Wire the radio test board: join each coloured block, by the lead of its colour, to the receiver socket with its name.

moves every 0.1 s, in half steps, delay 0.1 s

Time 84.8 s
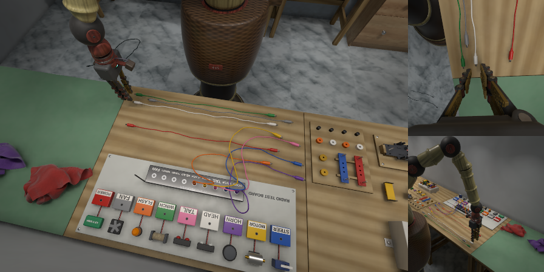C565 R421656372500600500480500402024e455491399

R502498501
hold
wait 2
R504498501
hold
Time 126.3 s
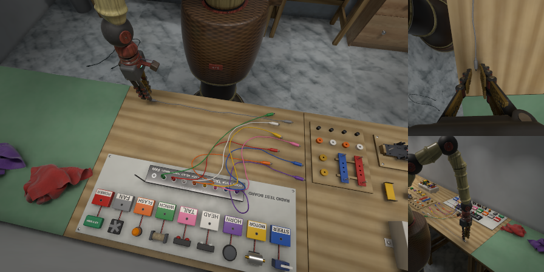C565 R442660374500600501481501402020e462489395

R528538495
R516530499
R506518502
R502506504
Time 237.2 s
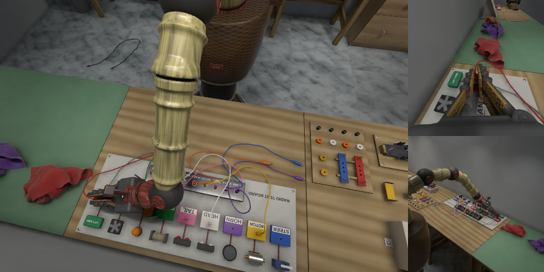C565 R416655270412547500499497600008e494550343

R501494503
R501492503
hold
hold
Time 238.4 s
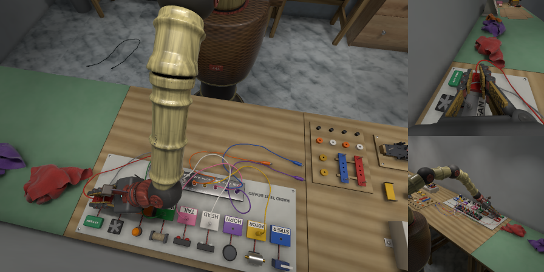C565 R416655270413549499498498600018e494546344

hold
R508488503498500499500
R519480504497500498500
R539464503
R555452504498500496506
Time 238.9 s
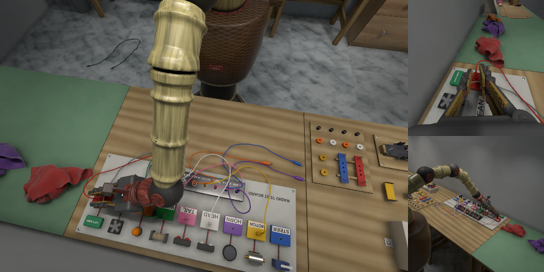C565 R418653270414550498498499600018e494543344

R572434501498500492500
R583424504500500486500
R595424507502504480500
R601432512501506474500
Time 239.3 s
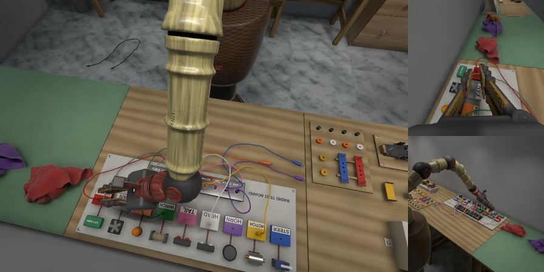C565 R433640270417556498497500600020e501530346

R611450516500510471500
R617468520500514471500
R627484524500516468500
R628490525498518467500
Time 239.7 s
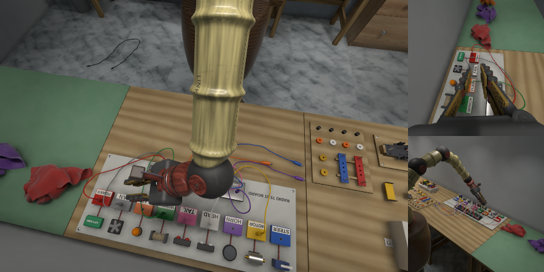C565 R455632273429570503504500600024e510514351

R629492528497518469500
R630494529497518469500
R630498529497516469500
R630504527496514471500
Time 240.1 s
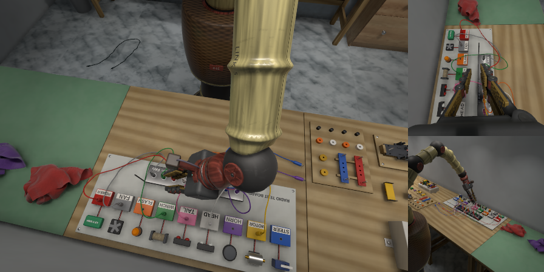C565 R481631279445583508516501599024e518506355

R628512525497512473500
R628518525495510475500
R628524525495510475500
R627526527496508478500
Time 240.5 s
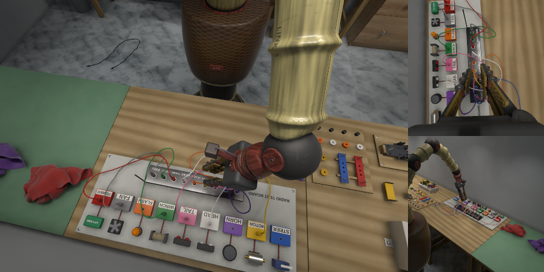C565 R507633283461591509523501597024e526502358

R626526526496508478500
R627526527494506477500
R627528527494506477500
R627528527494506477500
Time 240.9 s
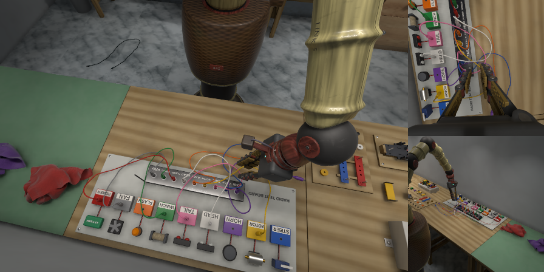C565 R533639288474596507528501596024e535501360

R628528525494506477500
R627528527493506478500
R624526525495506479500
R619526524494506481500
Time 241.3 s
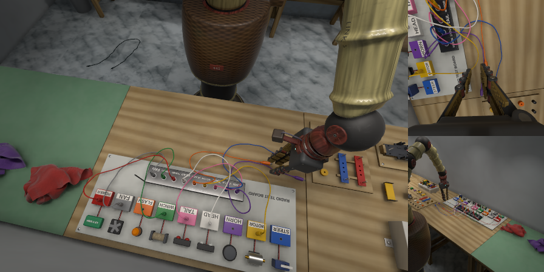C565 R558645293488599504532501595024e544501362

R613530522494506484500
R606532522496504488500
R591532519498504489500
R575528515
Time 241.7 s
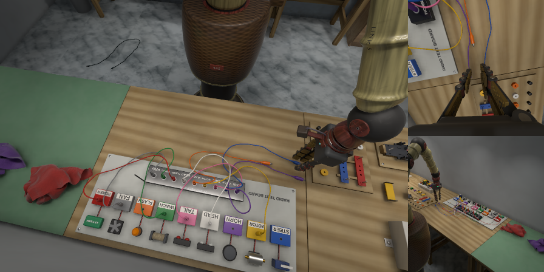C565 R580651297497600501535500594024e554504364

R550520512499502494500
R532510507
R513504506
hold
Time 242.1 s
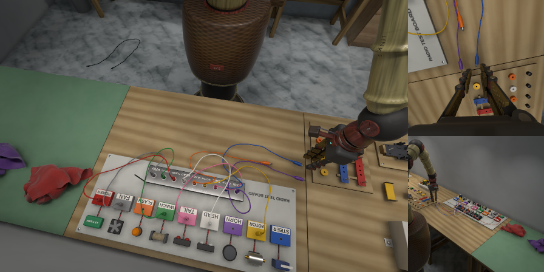C565 R590656299499600500536500593024e559508364

hold
R499496502
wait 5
R484508509498504499496
R470522516498508499500
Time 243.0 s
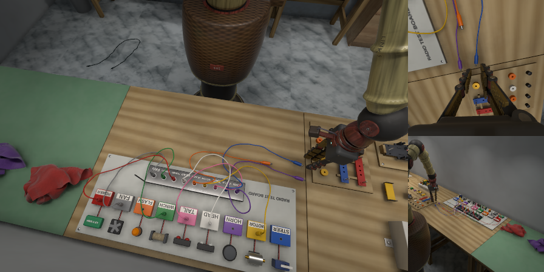C565 R590656299500600500536500593024e560509364

R457540524500512500500
R455546523500514500500
R468544519
R486532510
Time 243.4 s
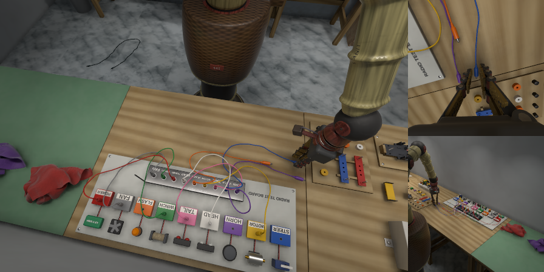C565 R582665303500600500544500590020e557511362

R498514503
hold
hold
R499500502500500500490
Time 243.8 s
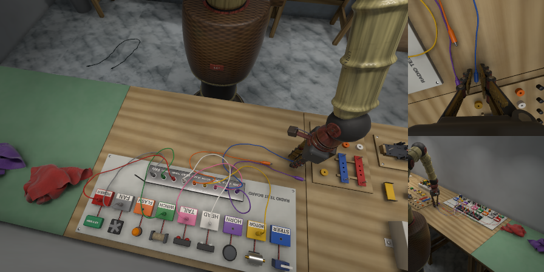C565 R582667303500600500544500590020e557513361

R499500502500500500490
R499500502500500500490
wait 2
R498500503500500500491
R498500503500500500487
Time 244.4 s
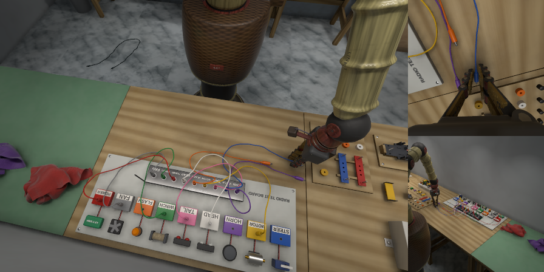C565 R582668303500600500544500590012e557513361

hold
hold
hold
hold
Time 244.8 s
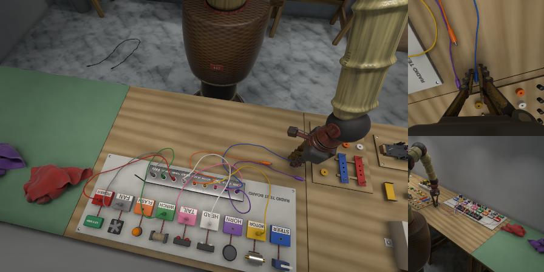C565 R582668303500600500544500590011e557513361

hold
R499486502
R497472498
R492446487503498507500
R484430477507496515500
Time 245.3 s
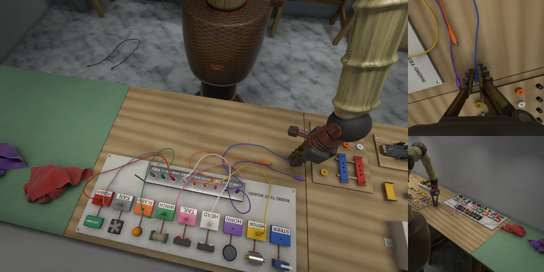C565 R582666303500600500544500590011e557512361

R478418458512494525500
R469416442517490539500
R462418425521486551500
R458424417522484559500
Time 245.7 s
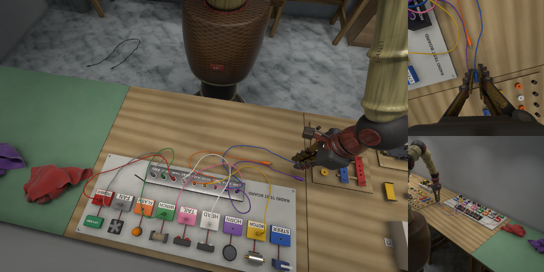C565 R578651295485599507540500592011e558510361

R454434415520480562500
R454446415517474560500
R455466418511464554500
R455484420506454548500
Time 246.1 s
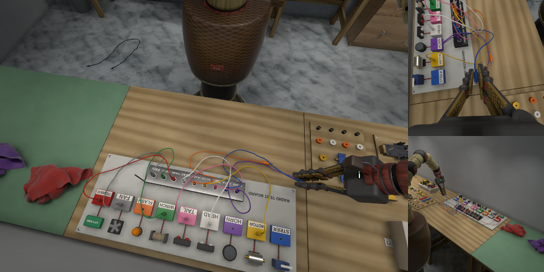C565 R569639278447583516527499596011e565532352

R457504422500446542500
R460516421498440538500
R466526423496442531500
R470530428495446525500
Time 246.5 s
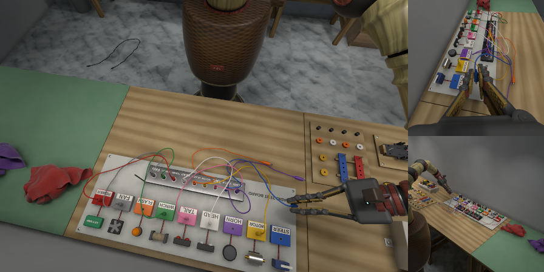C565 R561639261423564496494499600011e570549350

R477534435495454518500
R483538444495462511500
R489536453495470507500
R492530463497476505500
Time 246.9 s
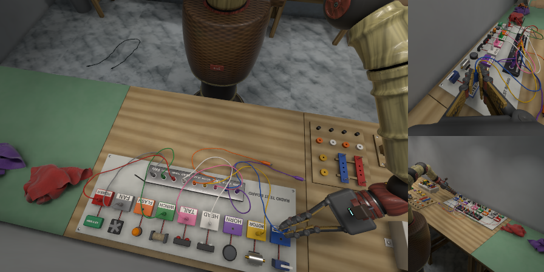C565 R557647247421553470464499593011e570555349

R495522475498482503500
R495514487499488502500
R496504495
Re502516497
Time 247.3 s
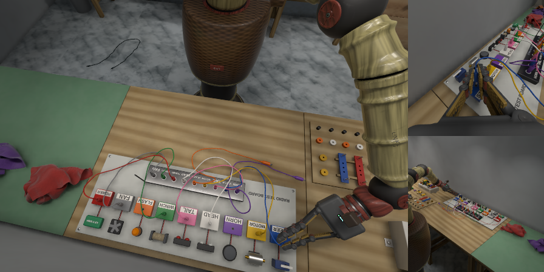C565 R556652241424550459453500588011e569558349

hold
hold
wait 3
R497494505
hold
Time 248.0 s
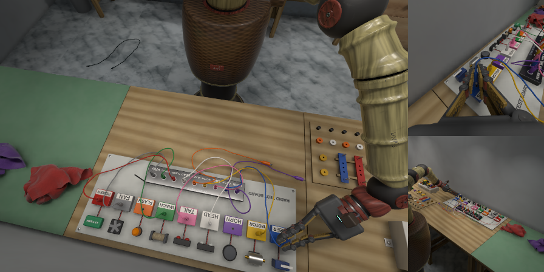C565 R556652241424550459452500588011e569558348

hold
hold
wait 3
R498506503
R497514501
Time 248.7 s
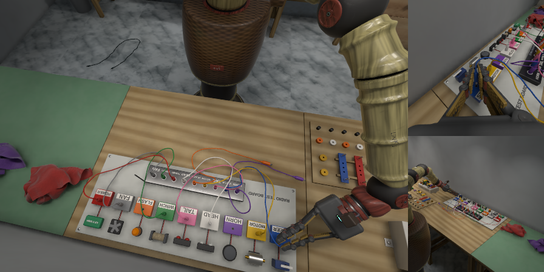C565 R555652241424550459452500588011e569558348

R499518502
R499514502499498502500
R499508504
R500506507
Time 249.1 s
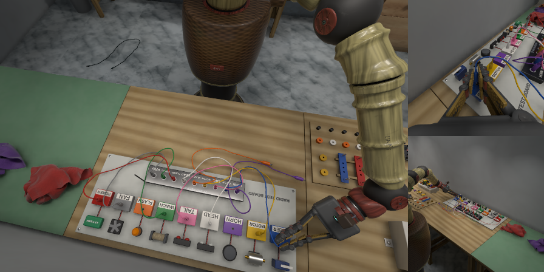C565 R556656240424550459452500588011e569562348

R504506508
R508506510
R512504511501500498500
R516502511
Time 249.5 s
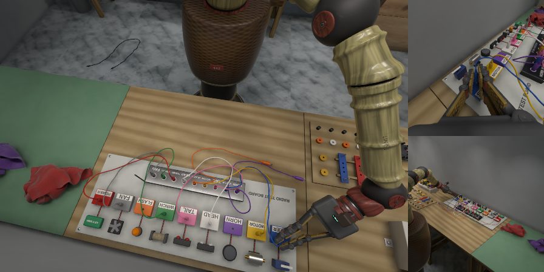C565 R556656241423549458452499588011e570564348

R518504512504500498500
R518504512
R515506510
hold
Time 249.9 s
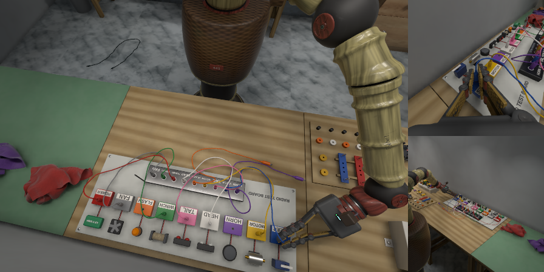C565 R558656242423549459452498588011e571565349

hold
hold
hold
hold
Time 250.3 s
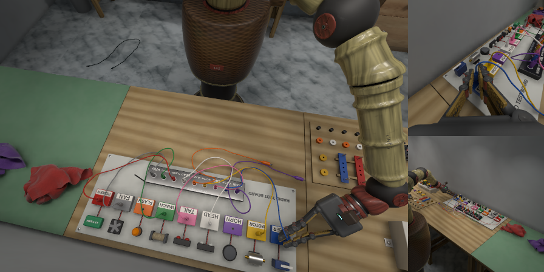C565 R559657242423549459452498588011e571565349

R504510505
R501516506
R501522506
R503520507
R501522506
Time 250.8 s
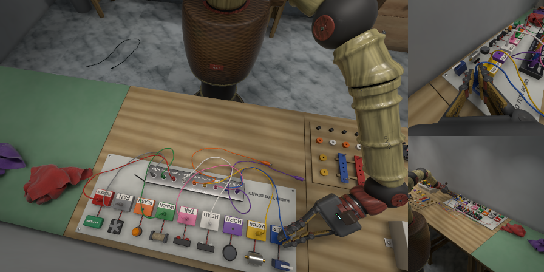C565 R559658242423549459452498588011e571566349

R499522504
hold
R501520506
hold
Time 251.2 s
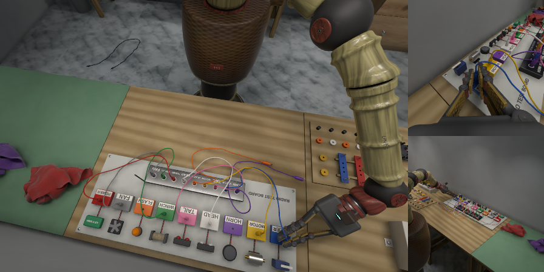C565 R559658242423548459452498588011e571568349

hold
hold
R499506504
R497496505
R497492505
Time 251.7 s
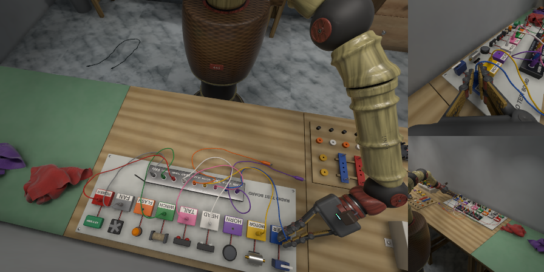C565 R558658242423549459452498588011e571568349

hold
hold
R499494504498500499510
R499496504500500500507
